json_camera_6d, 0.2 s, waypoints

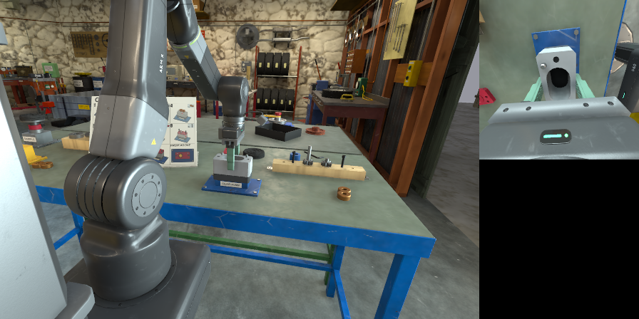R -20 9 766, -3 93 36, -20 35 -92, 58. Base. Camera 367, 2 -93 -36
{"arm": {"position": [-0.020, 0.009, 0.766], "rotation": [0.979, 0.098, -0.179, -0.203, 0.346, -0.916], "gripper": 0.058}, "base": [0.000, 0.000, 0.000]}

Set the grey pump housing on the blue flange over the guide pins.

{"arm": {"position": [-0.021, 0.016, 0.768], "rotation": [0.979, 0.097, -0.180, -0.202, 0.343, -0.917], "gripper": 0.046}, "base": [0.000, 0.000, 0.000]}
